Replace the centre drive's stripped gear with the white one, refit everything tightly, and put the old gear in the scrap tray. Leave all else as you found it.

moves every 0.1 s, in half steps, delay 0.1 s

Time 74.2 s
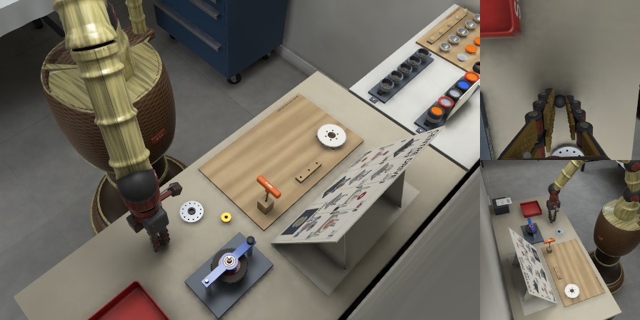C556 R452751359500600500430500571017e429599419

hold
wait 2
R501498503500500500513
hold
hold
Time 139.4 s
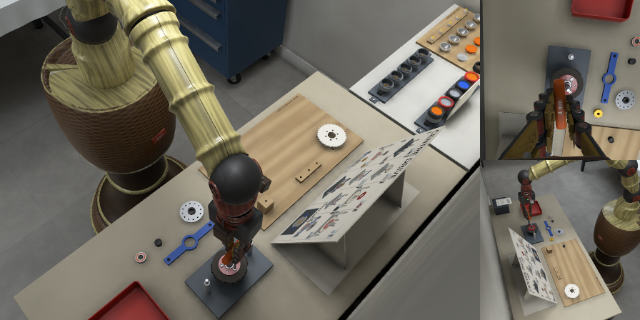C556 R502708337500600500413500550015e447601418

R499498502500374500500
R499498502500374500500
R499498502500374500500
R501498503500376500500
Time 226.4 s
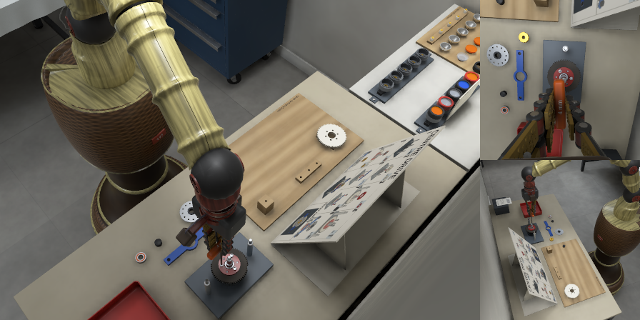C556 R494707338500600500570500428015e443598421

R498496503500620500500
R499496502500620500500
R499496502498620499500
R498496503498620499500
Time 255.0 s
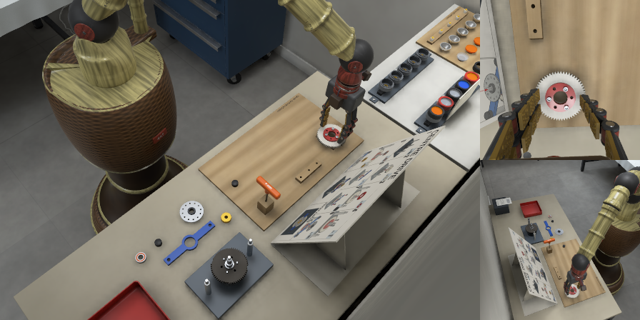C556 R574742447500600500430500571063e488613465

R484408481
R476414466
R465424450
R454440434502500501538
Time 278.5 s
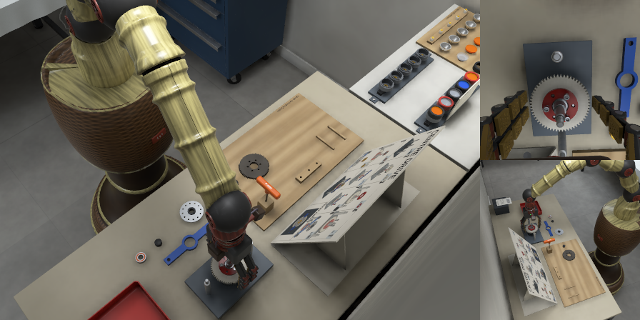C556 R499740339500600500430500571099e451612412

R499480502
R499460502
R499434502
R500416504
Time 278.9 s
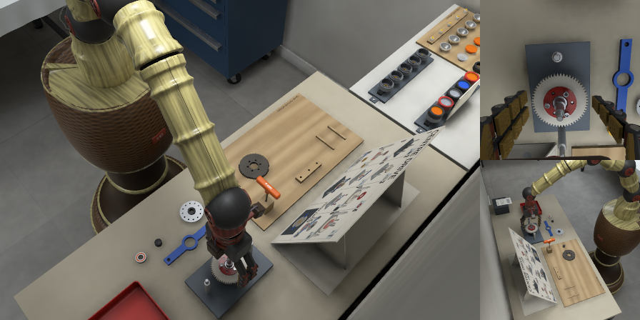C556 R498735339500600500430500571099e450610413

R505404508500496500500
R509410520500484500460
R522432549499456502460
R536456579499426502460
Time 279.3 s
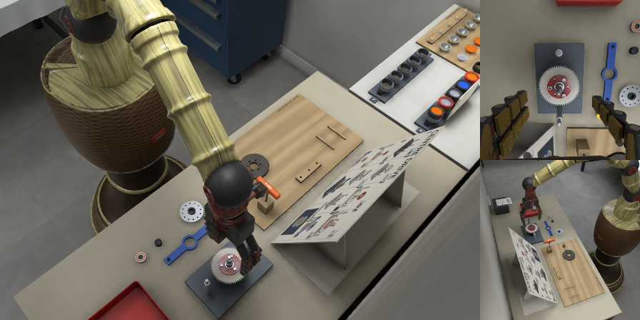C556 R500718342501600500424501565099e447602418

R547476599502408501500
R551480604502402501500
R550484606502400501460
R548484605502402501460
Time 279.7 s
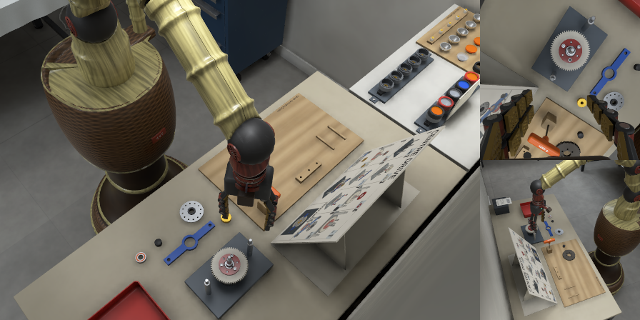C556 R510713361500600499400500506081e449595430

R543486594502410501460
R540486583502420501465
R533490569503432499500
R525492555503446499500
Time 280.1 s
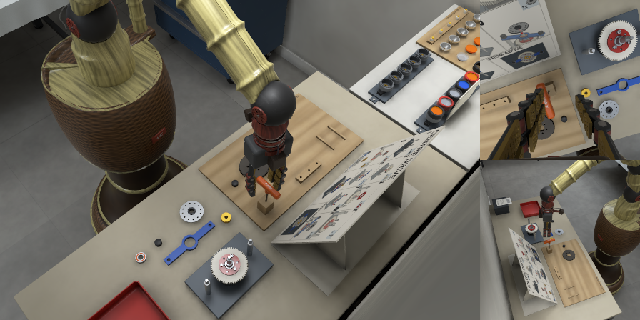C556 R519710380500600499415499447045e451590440

R512504533503466499500
R506510518501484498500
R500510504
R497500501500500500500
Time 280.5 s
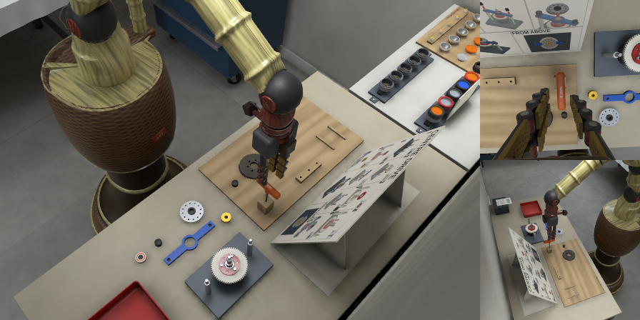C556 R522712386500600500428500430032e452590443

hold
R497496501
hold
hold
R497498498
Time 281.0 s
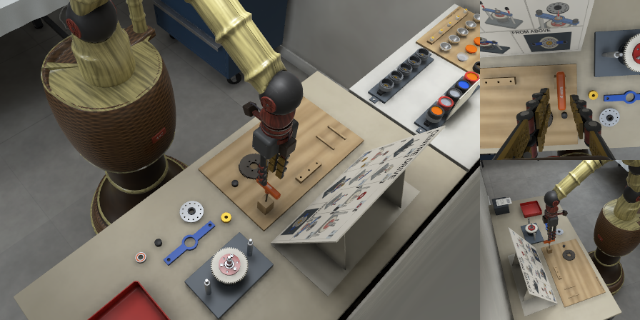C556 R522712386500600500428500430032e452590443

R495498497
hold
hold
hold
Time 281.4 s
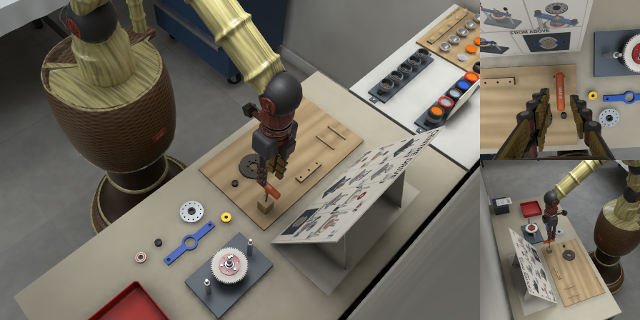C556 R522712386500600500428500430032e452590443

R497508498503500499500
R498522496504500500500
R499534494506500501500
R499538494
R497538498503500499500
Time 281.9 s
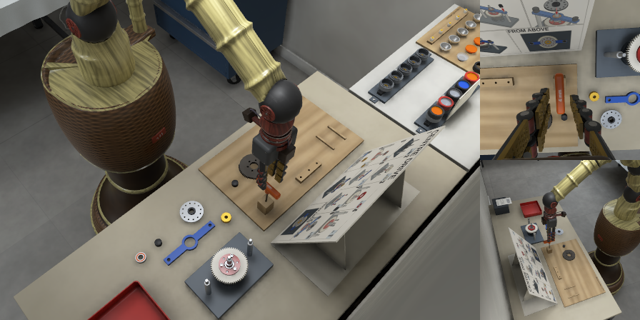C556 R522716385499600502428501430032e454592441

R496536502
R496528502
R496518502
R497508501
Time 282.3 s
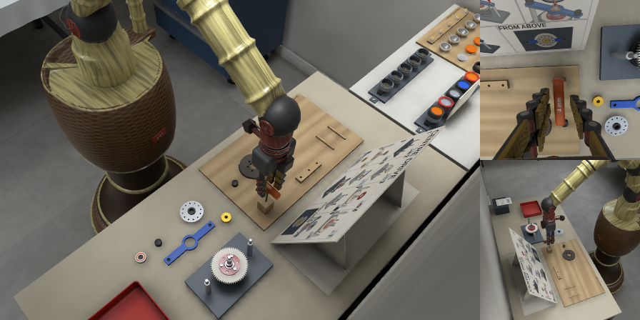C556 R522724385499600504428502430032e456596438

hold
hold
R497496501500500500468
hold
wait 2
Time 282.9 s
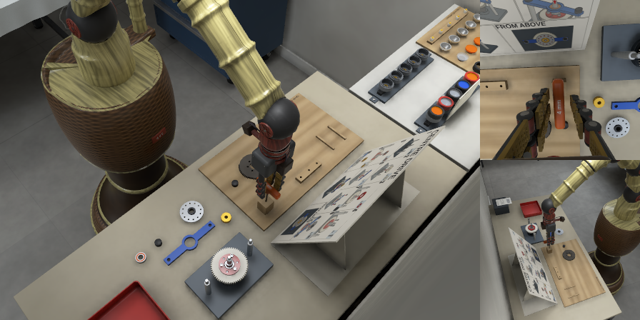C556 R522726385499600504428502430032e457596438

hold
R497498501
hold
hold
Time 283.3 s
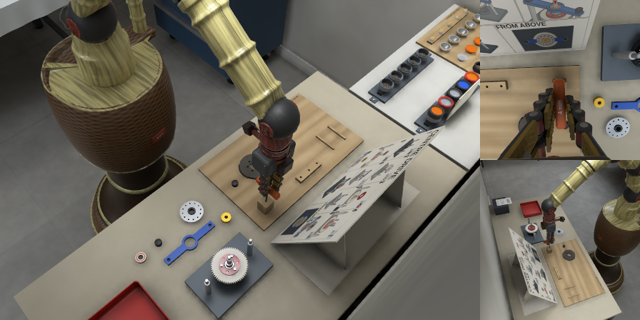C556 R522726385499600504428502430016e457596438

hold
hold
hold
hold
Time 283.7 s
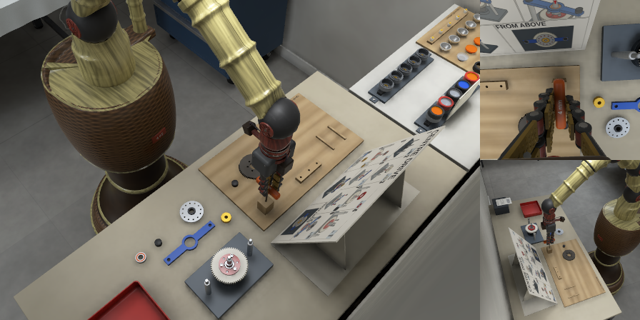C556 R522726385499600503428502430015e457596438

R498480499
R498462499
R499440497
R497430498
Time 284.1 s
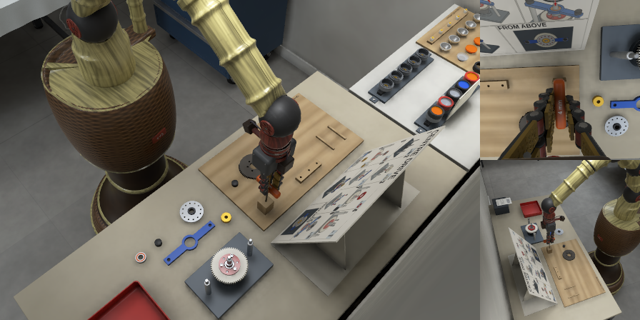C556 R522723385499600504428502430015e456595439

R498416496498498499500
R497412493496494500500
R490416478494474499500
R481430455496448500500
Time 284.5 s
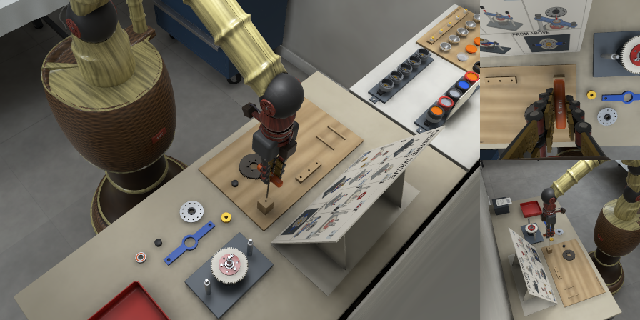C556 R522707384500600502429501429015e451589443

R470454430498422499500
R465478415500406500500
R462490409499398502500
R461490410499396502500
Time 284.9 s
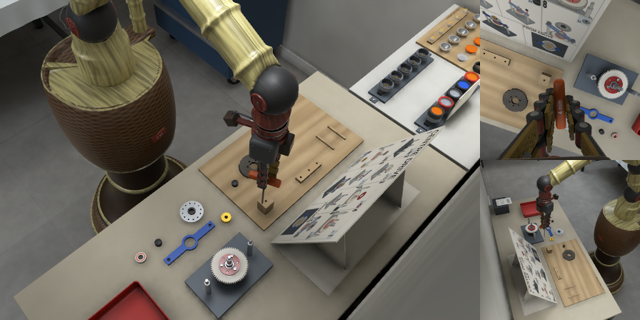C556 R516697369500600501480501402015e448589437

R462486413497394501500
R461486415498394499500
R462486413498396499500
R463490414499400502500
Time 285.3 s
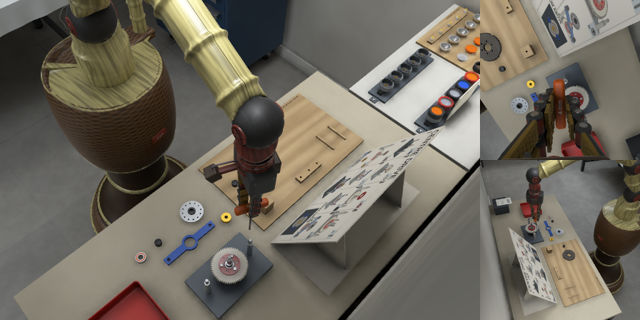C556 R509696353500600500544500410015e447592430

R469502425499410502500
R475516442497426501500
R485534467498456499500
R492546490498482499500
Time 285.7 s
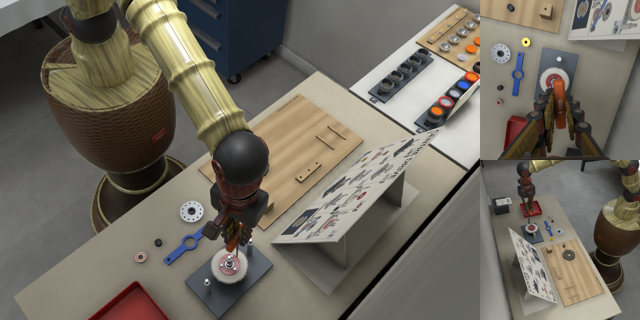C556 R503696337500600501589500454015e446597420

R498542503
R500528504
hold
R500502504
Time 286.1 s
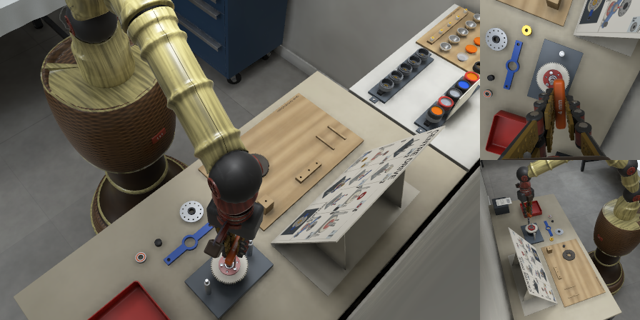C556 R502705336500600500592500461015e447600418

hold
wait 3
R500496504
R501496506
hold
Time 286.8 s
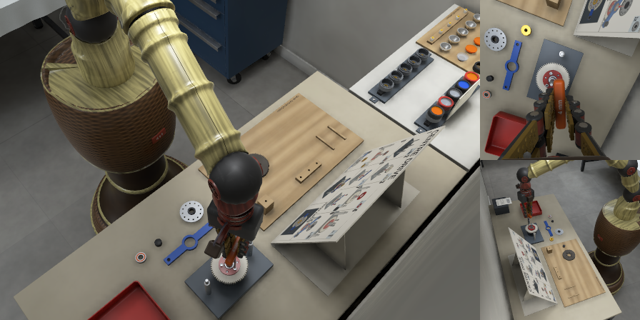C556 R502706336500600500592500461015e447600418

hold
hold
R498500503
R498504503
R498504503
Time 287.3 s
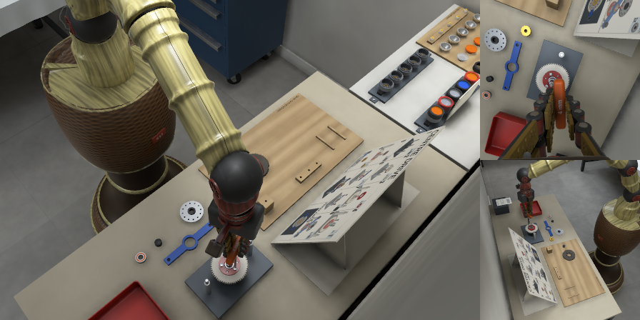C556 R502706336500600500592500461015e447601418

R500502504
R500502504
R500504504
R498502503
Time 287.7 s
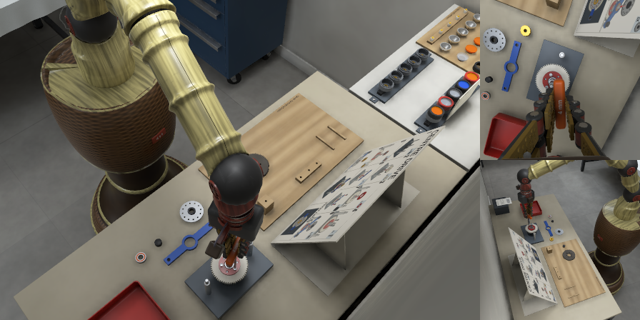C556 R502707336500600500592500461015e447601418

hold
hold
hold
R499498502500544500500
